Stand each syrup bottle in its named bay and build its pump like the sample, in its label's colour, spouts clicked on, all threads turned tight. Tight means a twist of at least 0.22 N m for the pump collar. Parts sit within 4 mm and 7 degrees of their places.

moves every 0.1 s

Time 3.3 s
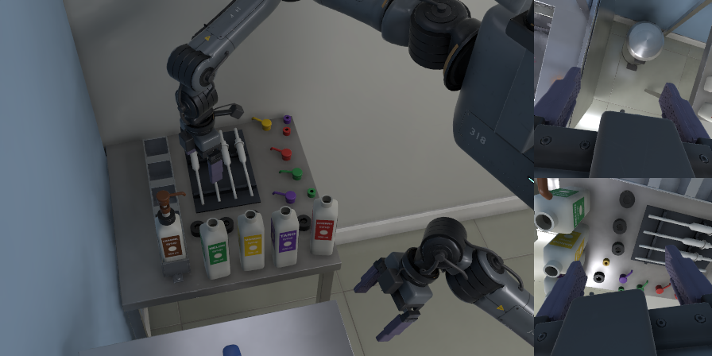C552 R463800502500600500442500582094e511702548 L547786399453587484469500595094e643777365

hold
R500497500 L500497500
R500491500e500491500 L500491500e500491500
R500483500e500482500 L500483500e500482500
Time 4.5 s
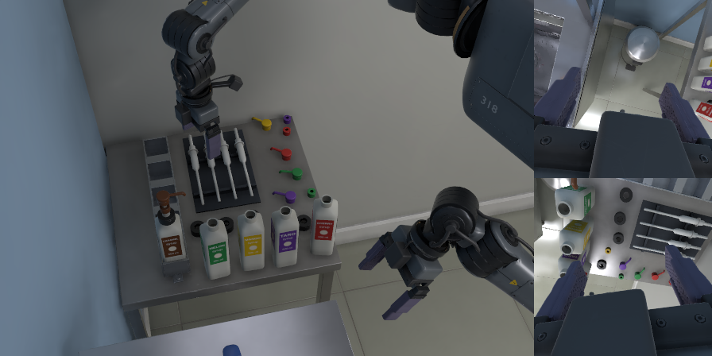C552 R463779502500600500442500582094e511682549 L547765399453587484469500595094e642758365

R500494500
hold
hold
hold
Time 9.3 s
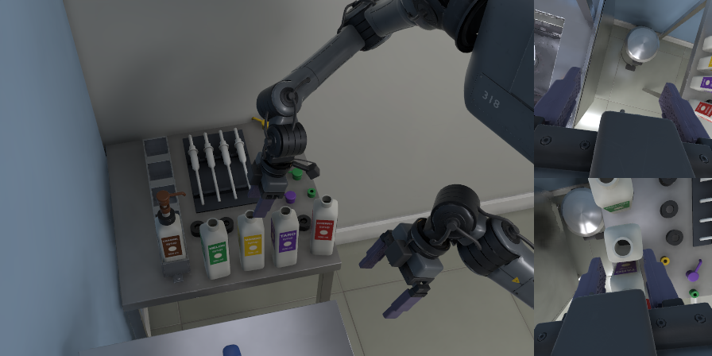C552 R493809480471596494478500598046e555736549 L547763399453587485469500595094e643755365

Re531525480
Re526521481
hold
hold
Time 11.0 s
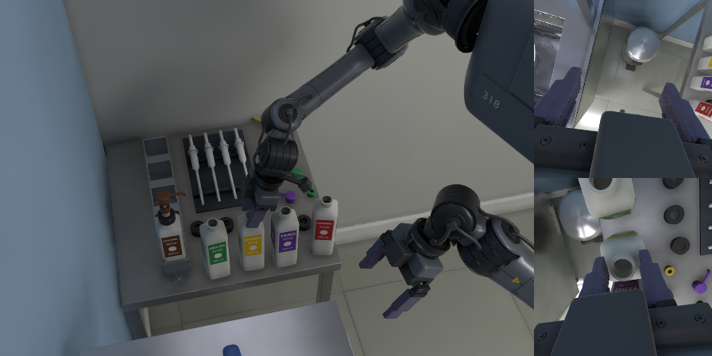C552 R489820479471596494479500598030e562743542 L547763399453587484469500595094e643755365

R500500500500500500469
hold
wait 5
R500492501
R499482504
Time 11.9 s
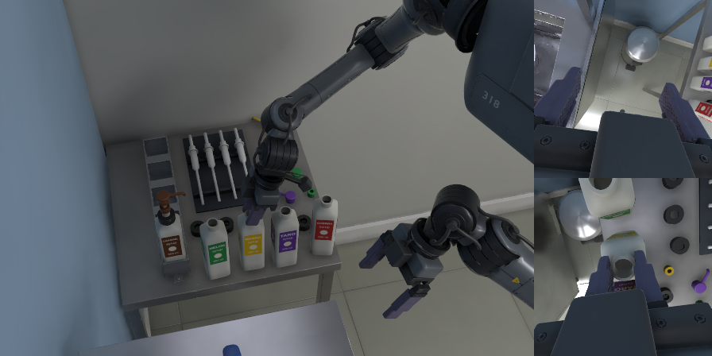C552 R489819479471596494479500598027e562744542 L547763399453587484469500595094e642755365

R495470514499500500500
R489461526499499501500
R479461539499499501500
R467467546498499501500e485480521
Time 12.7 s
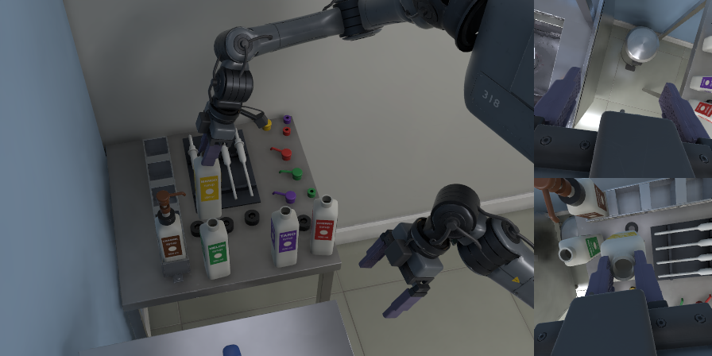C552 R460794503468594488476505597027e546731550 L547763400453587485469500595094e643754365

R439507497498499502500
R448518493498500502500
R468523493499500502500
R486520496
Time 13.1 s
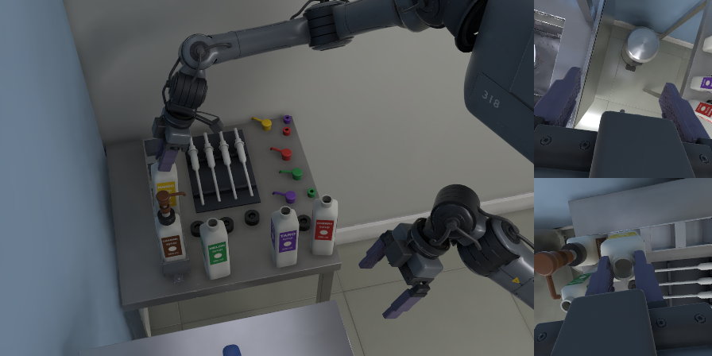C552 R438800501466593485475507597027e531730540 L547763399453587484469500595094e643754365

R498513499
hold
hold
hold
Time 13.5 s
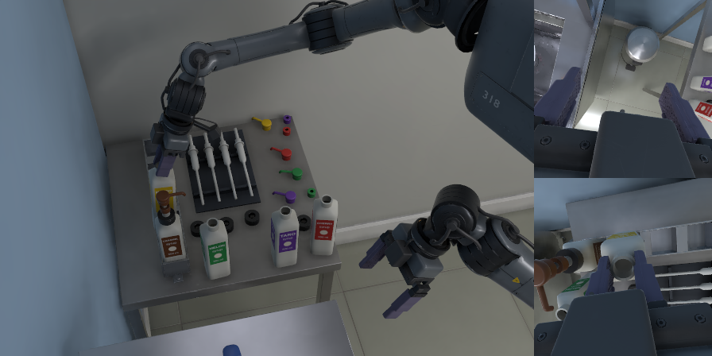C552 R438803501466593485475506597027e531731539 L547763399453587484469500595094e643754365

hold
hold
R503504503
R506507506500499500500
R506506507
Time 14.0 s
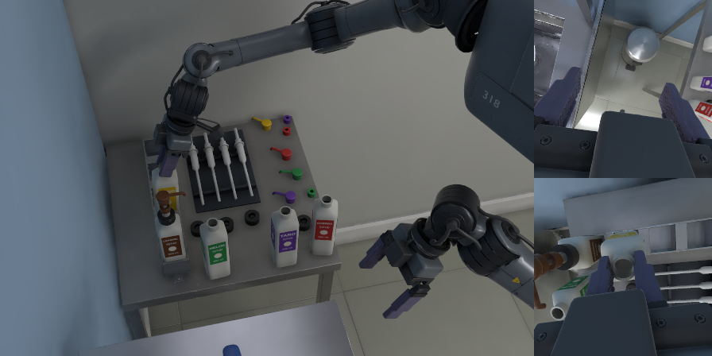C552 R439805503466593485474506596027e533731540 L547763399453587484469500595094e643754365

R504504507
R502504503
R501505501
R500504500
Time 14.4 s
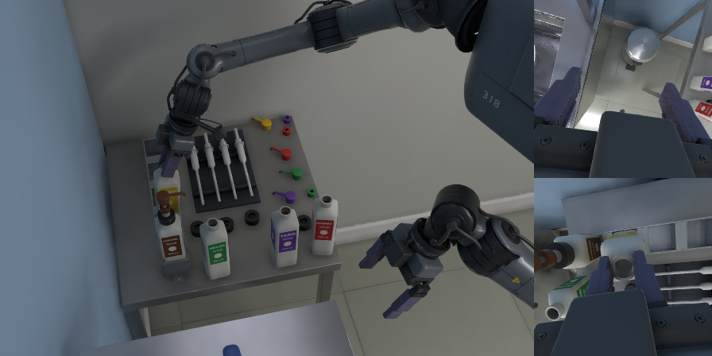C552 R440807503465592484474507596027e534732541 L547763399453587484469500595094e643754365

hold
hold
hold
R497507496504500498500
R494514491506500496500
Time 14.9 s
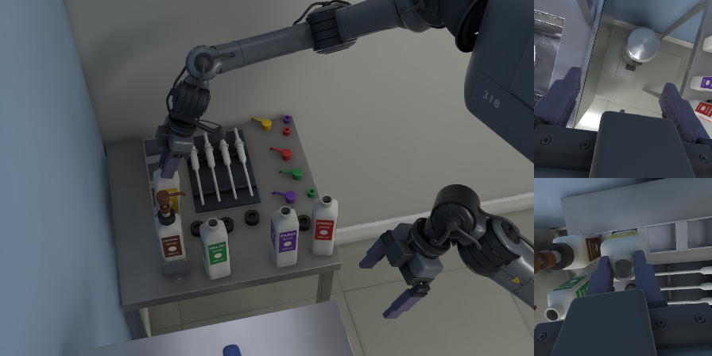C552 R439808503466593485474506596027e533732539 L547763400453587485469500595094e643754365

R493517489507500495500
R494519490505500496500
R496518493503500498500
R499515497
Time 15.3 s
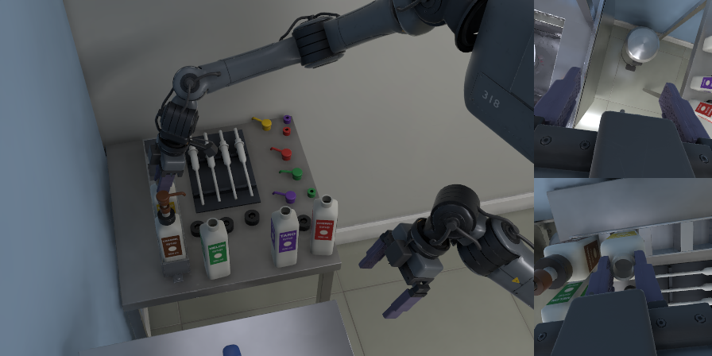C552 R437816499472596493474500597027e526733530 L547763399453587484469500595094e643754365

R500510500
R500506500500500500519
hold
hold
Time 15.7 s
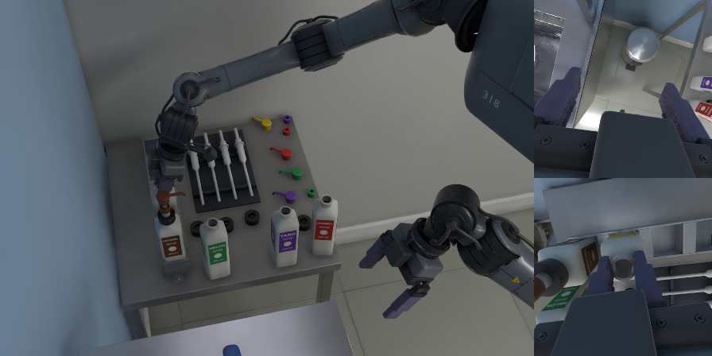C552 R436819499472596493474499597033e526734528 L547763399453587484469500595094e643754365

hold
hold
hold
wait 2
R507498502
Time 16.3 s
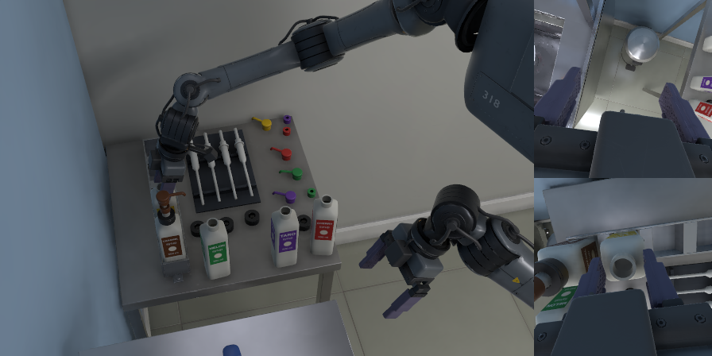C552 R437819499472596493474500597046e526734528 L547763399453587484469500595094e643754365

R516496504
R528495506
R538494506
R550494504500501499500
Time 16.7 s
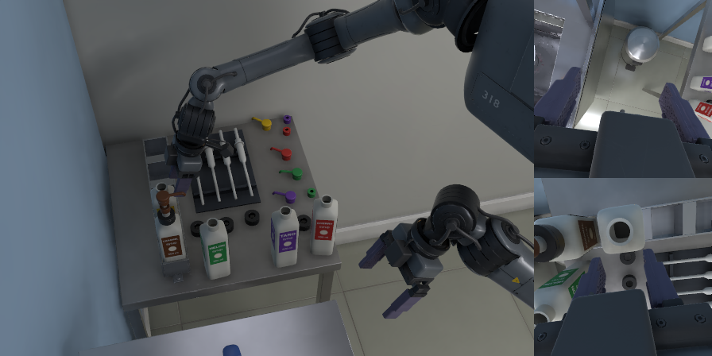C552 R448817501472596493474499597046e535735538 L547763399453587485469500595094e643754365

R558494500
R563495497500501497500
R565495495501501496500
R564495494501501496500
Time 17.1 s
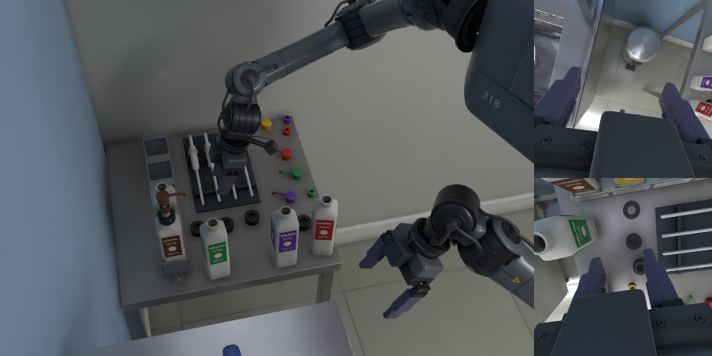C552 R475814499475597494476499597046e552735549 L547763399453587485469500595094e643754365

R564495494500501496500
R564495494500501496500
R564495493501501496500
R565495492501501496500
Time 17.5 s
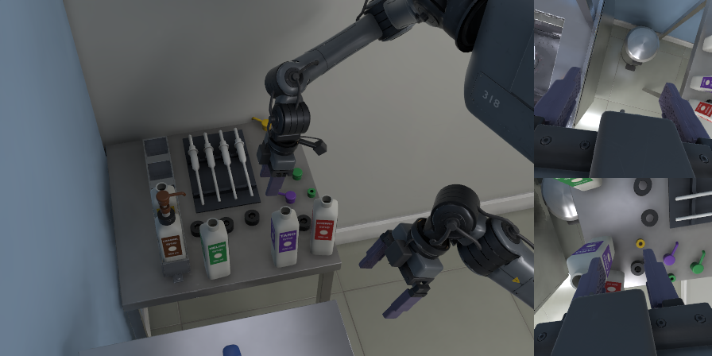C552 R504811496480598495477500597046e569734555 L547763399453587485469500595094e643754365

R563496491501501496500
R559499490501501496500
R552502489500500497500
R537503492
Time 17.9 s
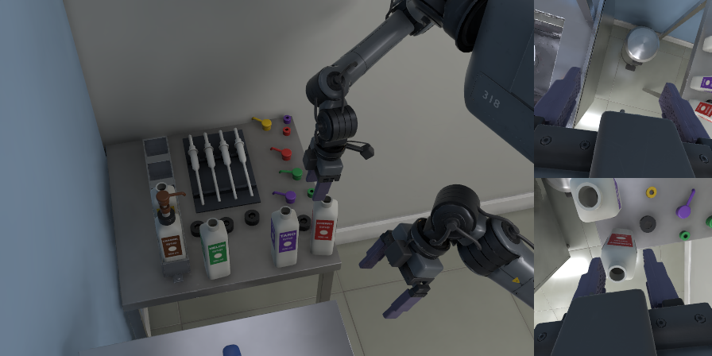C552 R530811492485599497479500598046e584731557 L547763399453587484469500595094e643754365

R522503497
R509502499
hold
hold
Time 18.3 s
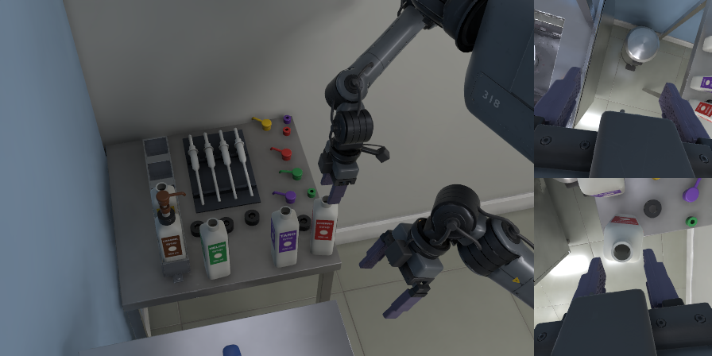C552 R536811491485599496478500598046e588729559 L547763399453587484469500595094e643754365

hold
R498509499
R497517499
R497520499e491502500
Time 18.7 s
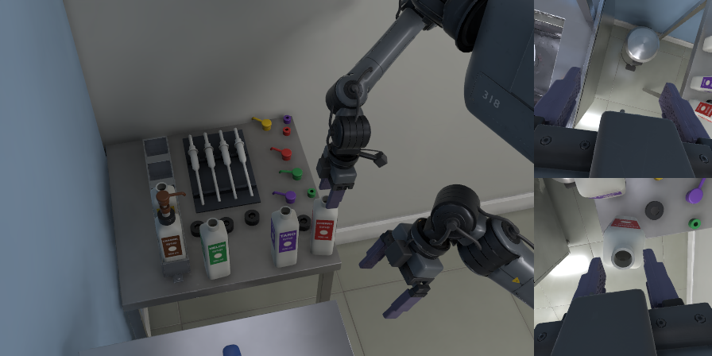C552 R535816490485599496478500598046e587729559 L547763399453587484469500595094e643754365

R497518500e491502500
R498511500e495500500
R500503500500500500500
R500500500
R500500500500500500460
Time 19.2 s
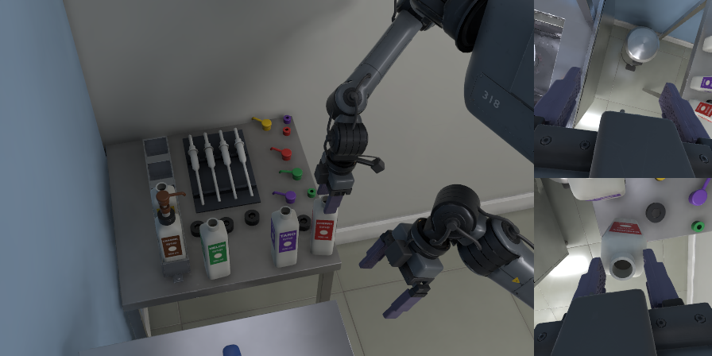C552 R534820490485599497478500598046e585729559 L547763399453587484469500595094e643754365

R500500500500500500460
R500500500500500500460
R500500500
R500500500500500500461
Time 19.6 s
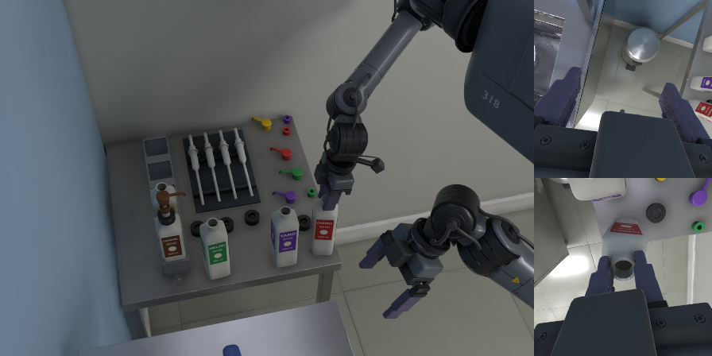C552 R534820490485599497478500598027e585729559 L547763399453587484469500595094e643754365

hold
hold
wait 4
R500495500
R499490501
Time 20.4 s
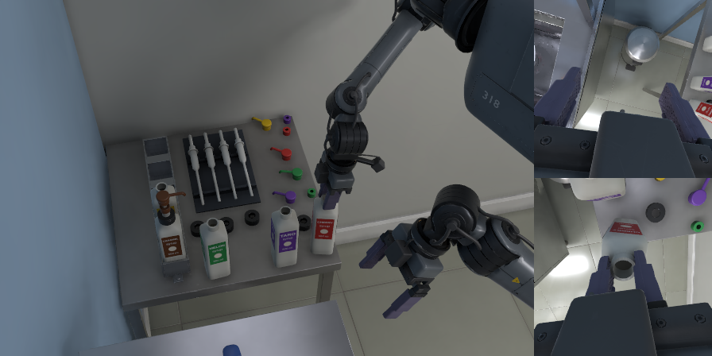C552 R534819490485599497478500598026e585729559 L547763399453587484469500595094e643754365

R495482505
R489476511
R478476523501498500500
R467479533501496500500
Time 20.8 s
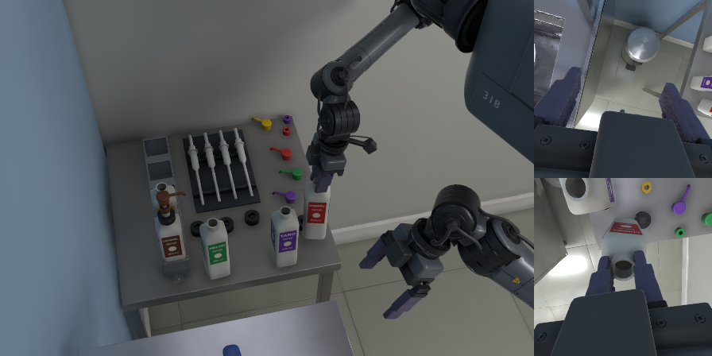C552 R527809498485599497476500597026e585729560 L547763399453587484469500595094e643754365

R457484537500494500500e473483515
R451489536499493501500e473482514
R446491531499493502500
R443492526499493502500
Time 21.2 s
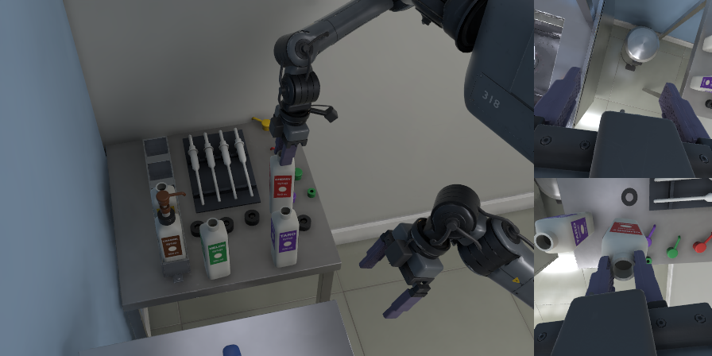C552 R505804513484599493466501594026e573722565 L547763399453587485469500595094e643755365

R440492521499493502500
R438492518499493502500
R437492515499492502500
R437493512499493502500
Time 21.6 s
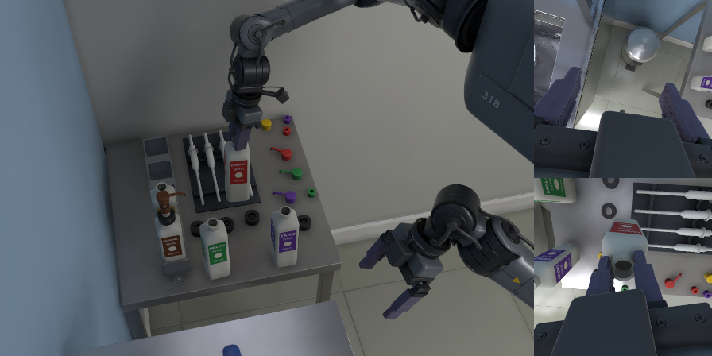C552 R478801521483598489455502590026e555719564 L547763399453587484469500595094e643754365

R437493510499495502500
R438493508498497502500
R443493503e456490480
R449495499498500501500e460493476
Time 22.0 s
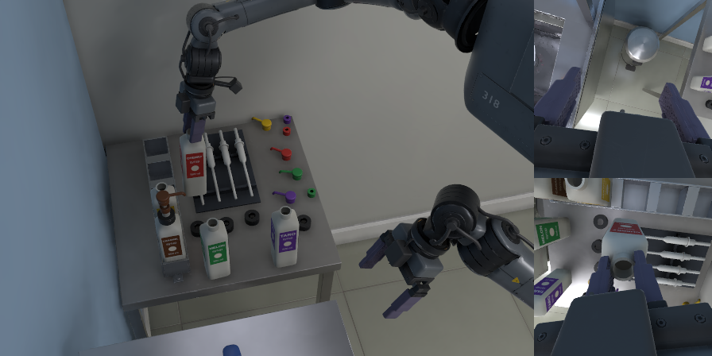C552 R452798523482597486452503588026e534715556 L547763399453587484469500595094e642755365

R452499497
R455505495499500501500
R464510494
R480514496
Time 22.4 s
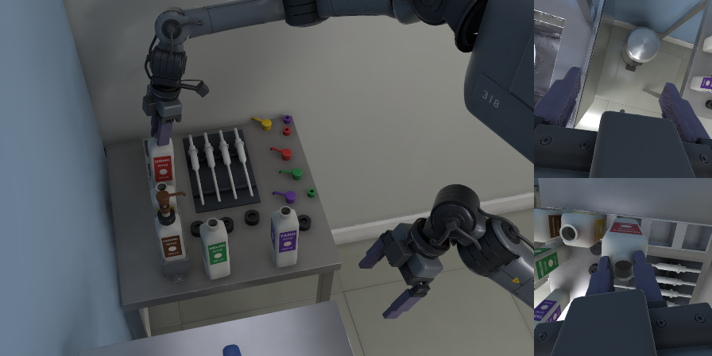C552 R434801522481597484452505587026e519715542 L547763399453587484469500595094e643754365

R492513498
hold
hold
hold
hold
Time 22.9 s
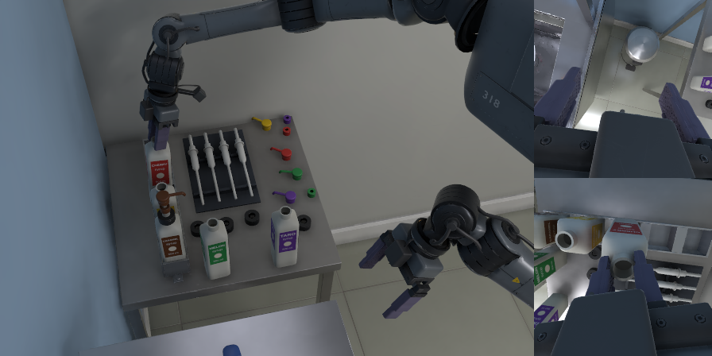C552 R434804522481597485452504587026e517716538 L547763399453587484469500595094e643754365

R503503503
R505505506499499500500
R505505508
R504504507
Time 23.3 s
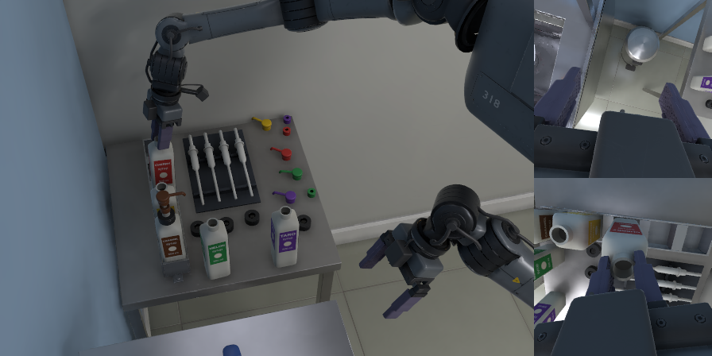C552 R435805524481597484451505587026e518717540 L547763399453587484469500595094e643754365

R502504503
R501505500
R500504499
R501502500501500499500
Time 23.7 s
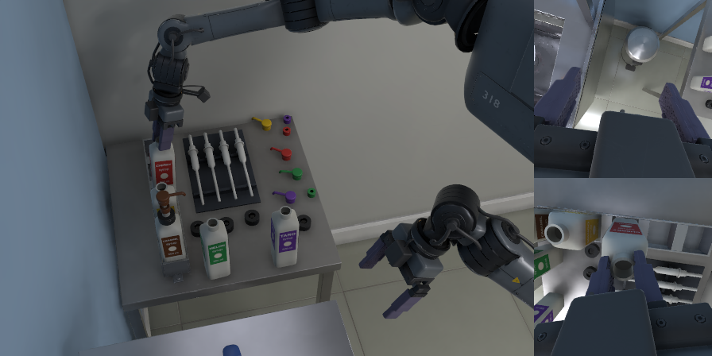C552 R435807524481597483451505587026e519717540 L547763399453587484469500595094e643754365

hold
hold
R498506496503500498500
R494513491505500496500
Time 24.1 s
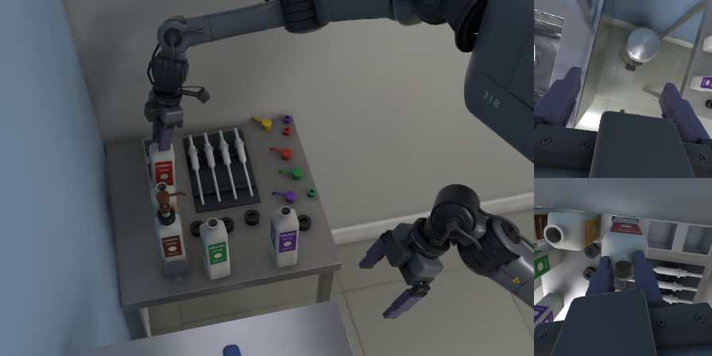C552 R435808524481597485451505587026e518718538 L547763400453587485469500595094e643754365

R493518489506500496500
R494520490505500497500
R497518494503500498500
R498514497
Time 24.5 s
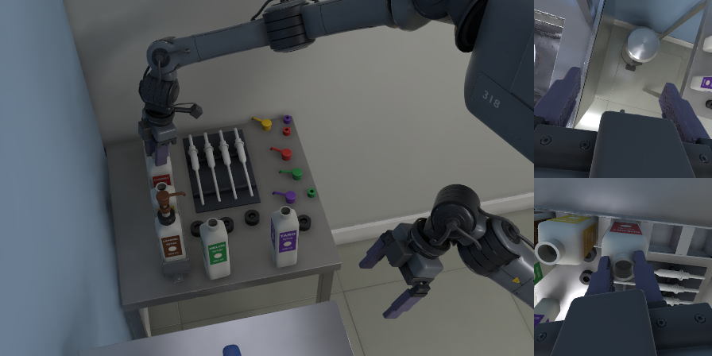C552 R433816520487599492451500587026e510718524 L547763399453587484469500595094e643754365

R499510499
R500506500500500500519
hold
R500501500
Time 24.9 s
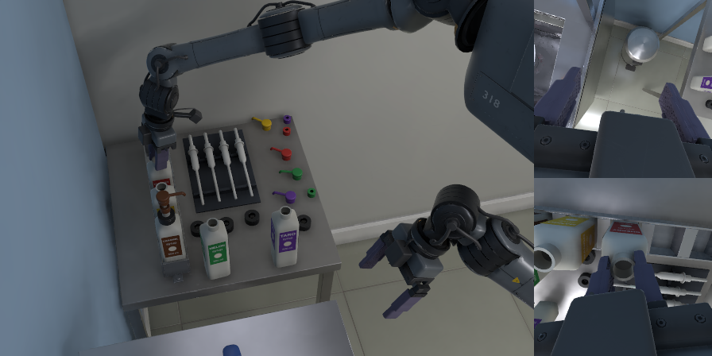C552 R432819520487599492451500587032e508718521 L547763399453587484469500595094e643754365

hold
hold
hold
hold
hold
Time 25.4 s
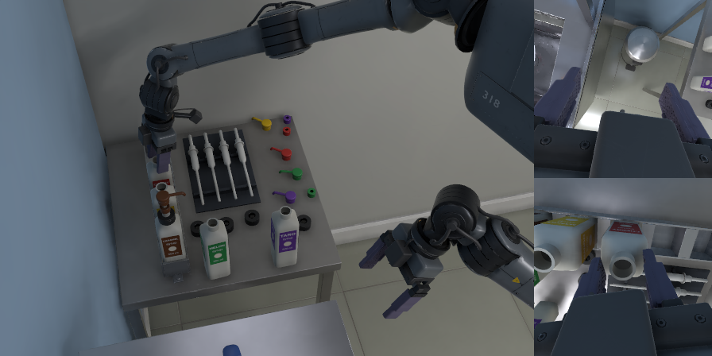C552 R432820520487599492451500587045e508718520 L547763399453587484469500595094e643754365

R501496501
R503492501
R509484499
R515477495
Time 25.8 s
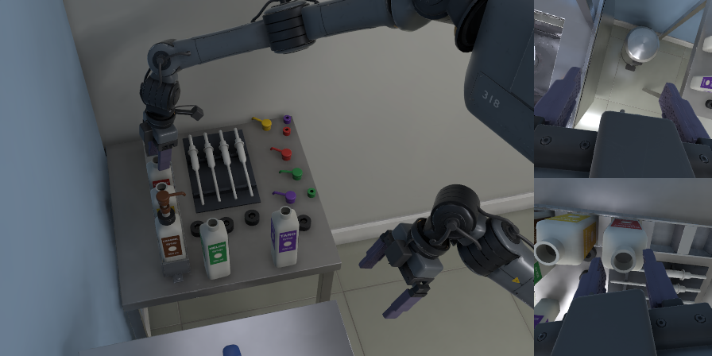C552 R434816519487599492452500587045e512719527 L547763399453587485469500595094e643754365

R522476487499500501500
R526479476498500502500
R532481467498499503500
R536483458497499504500
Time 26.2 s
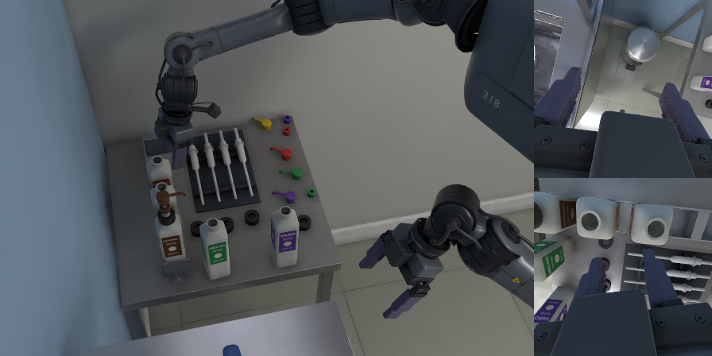C552 R445806510483598491451500587045e523720543 L547763399453587485469500595094e643754365

R538484451497499504500
R539486447497498504500
R536487448497498504500
R533488452497499504500
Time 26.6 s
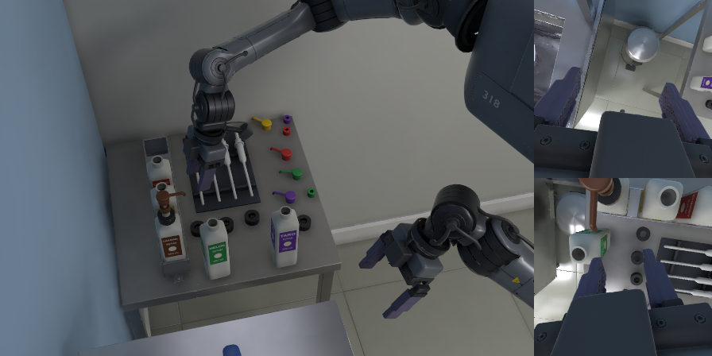C552 R462799488477596487450500586045e531723548 L547763399453587484469500595094e643754365

R527491459
R518495472499500501500
R509496484
R504499494
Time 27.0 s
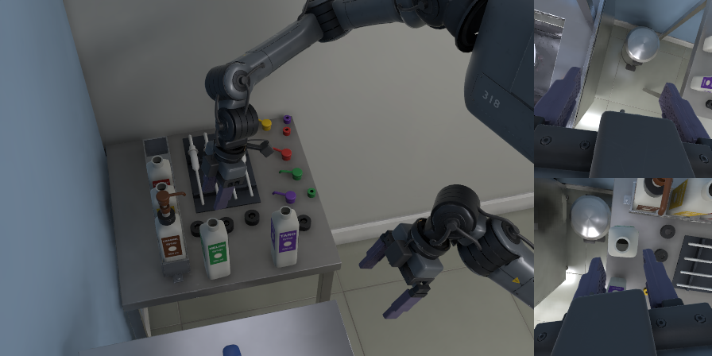C552 R470796475474596486450499586045e532727545 L547763399453587484469500595094e643754365

hold
hold
hold
R499501500 L500502500
R500507500e501509500 L500508500e500509501
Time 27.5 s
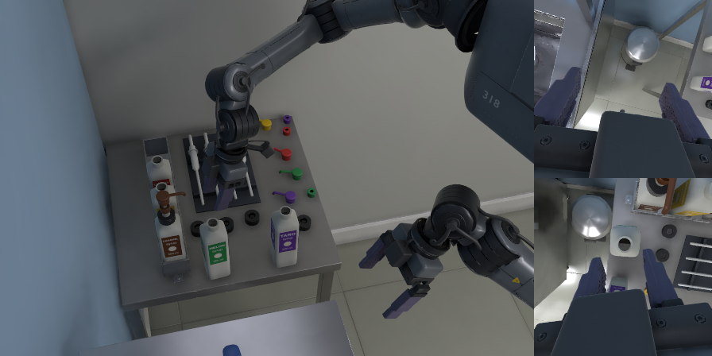C552 R470797475474596485449500586045e532727544 L547763399453587484469500595094e643754365

R500516500e501518500 L500516500e500518501
R501523500e501522500 L500522500e500521500
R500525500e502521500 L500524500e501519498
R500522500e501520500 L500522500e501519498
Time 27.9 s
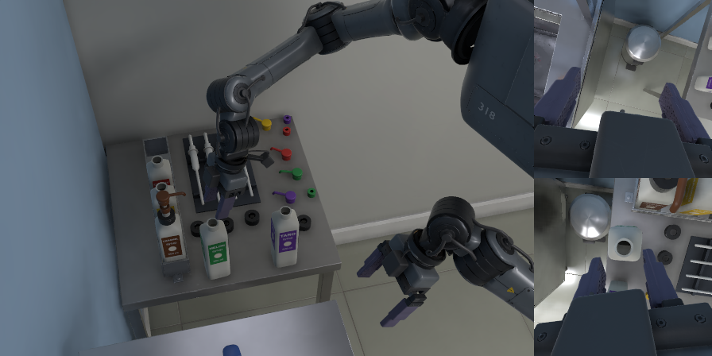C552 R470804475474596485450500586045e533736544 L547771399453587484469500595094e643762364

R500518500e500519501 L500519500e500520500
R499512500e498517501 L500513500e498521503
Re499509501
hold
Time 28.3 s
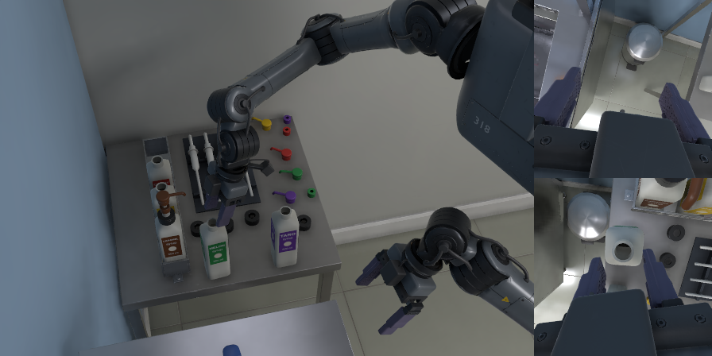C552 R470811475474596485450500586045e532743544 L547778399453587485469500595094e643770365

R500500500
hold
hold
R498509499
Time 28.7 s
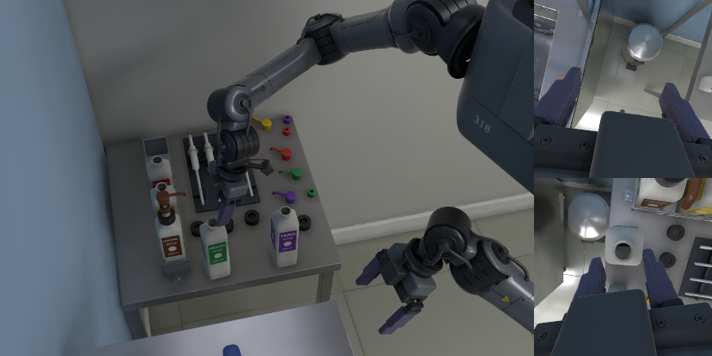C552 R470811475474596485449500586045e532742544 L547778399453587484469500595094e643769365

R496518498
R496521497499499500500
R495518497
R497511499500500500500
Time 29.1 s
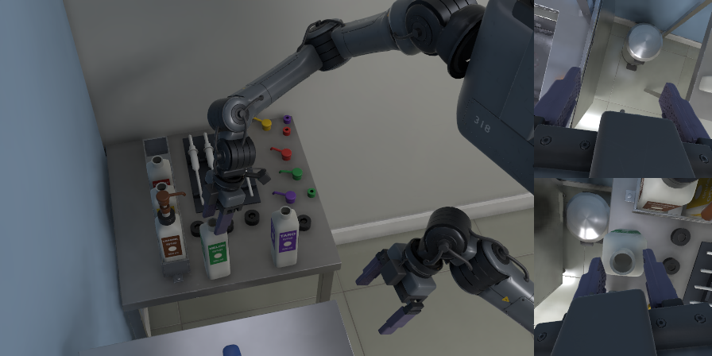C552 R469820474475596484449501586045e533745542 L547778399453587484469500595094e643769365

hold
R500500500
R500500500500500500460
R500500500500500500460
R500500500500500500460
hold
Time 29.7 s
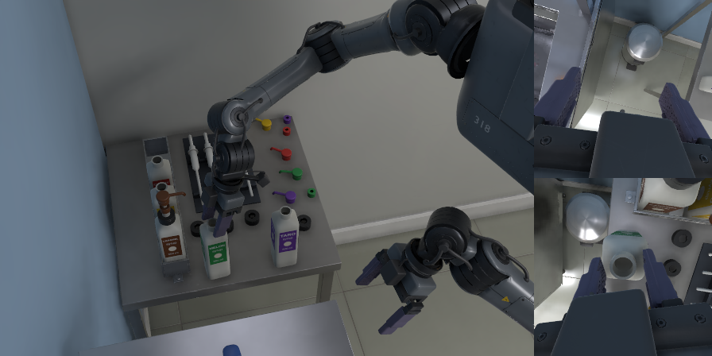C552 R468820473475596485449500586045e533746542 L547778399453587484469500595094e643769365

hold
R500500500500500500463
hold
hold
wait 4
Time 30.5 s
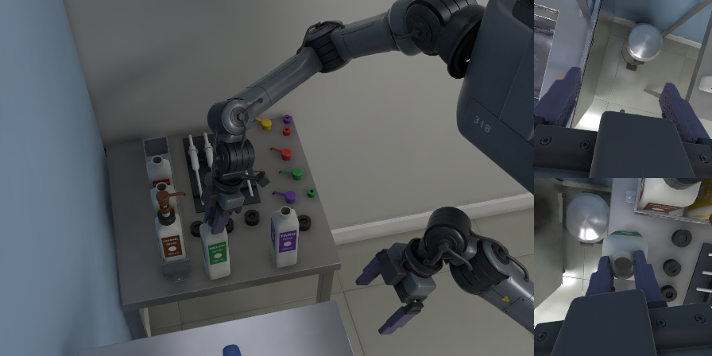C552 R468820473475596485449501586026e533746542 L547778399453587484469500595094e643769365

R500494501
R500486505
R500478517
R502473531
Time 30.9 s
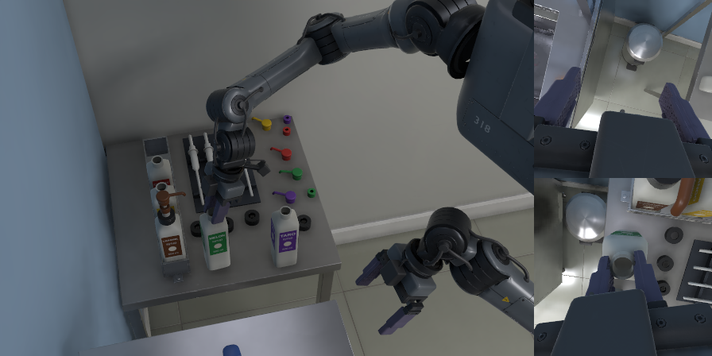C552 R469813478475595484449500586026e533742545 L547778399453587484469500595094e643769365

R502475547500501500500
R500481558501501501500
R495485562501502502500e522471534
R490488561501502502500e524481525
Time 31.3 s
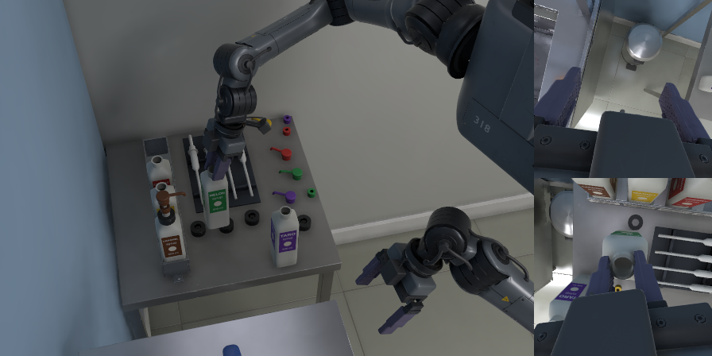C552 R468805504473595486451499587026e540729561 L547778400453587485469500595094e643770365

R486491561502502502500
R481491561502502503500
R475492559502502503500
R469492555502502502500
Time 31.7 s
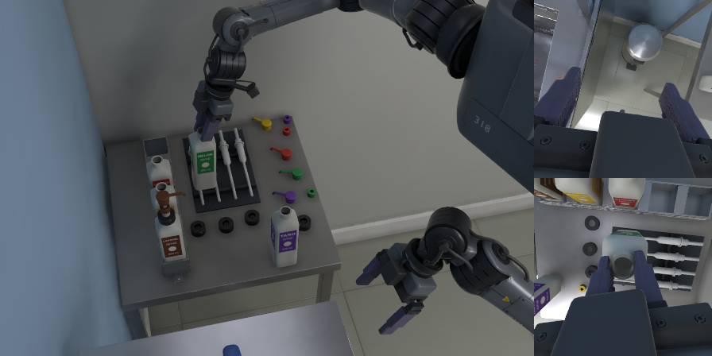C552 R459801530469594489453495588026e547724566 L547778399453587485469500595094e643770365

R458492541501502502500
R450492526501502503500 L499500500
R453495511
R461499501502501502500
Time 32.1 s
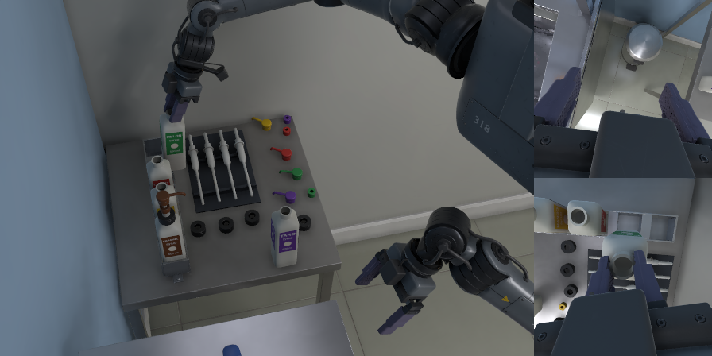C552 R439799540466594490455493589026e535718563 L547778399453587484469500595094e643769365

R469503498
R477507498
R485511498
R492513498
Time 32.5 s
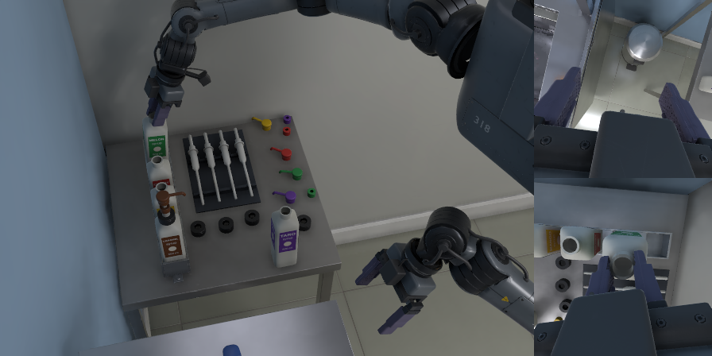C552 R430802540465593491456492589026e526719556 L547778399453587484469500595094e643769365

R497509499
hold
hold
hold
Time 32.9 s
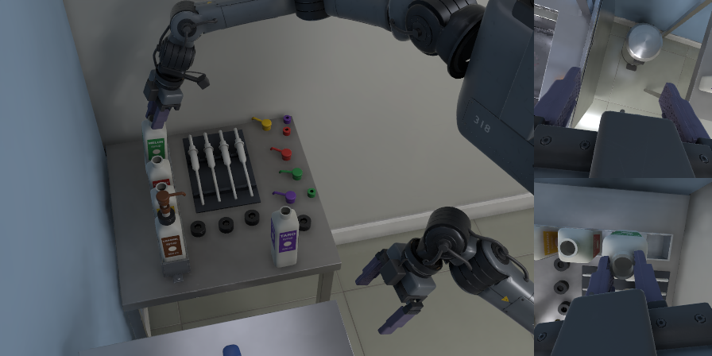C552 R430804539465593492456492589026e525720554 L547778399453587484469500595094e643769365

R504502498
R508504496500501500500
R509505495
R507504496
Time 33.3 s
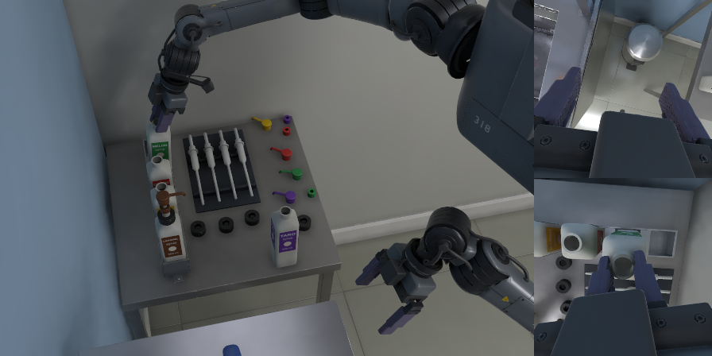C552 R433805538465593492456491590026e527721556 L547778399453587484469500595094e643769365

R503504498
R501506500
hold
hold
